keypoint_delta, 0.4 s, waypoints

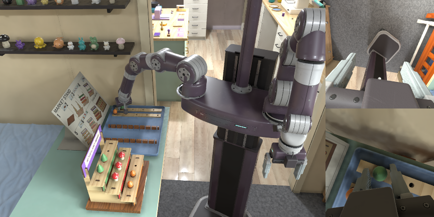R -298 1021 1444, -23 83 51, 91 0 40, 41. L 377 741 627, 0 100 0, -100 0 9, 94. Base. Camera 1054, -2 59 81, 100 4 0

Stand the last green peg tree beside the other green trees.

R500500500537500516464500483 L500500500 B500500500
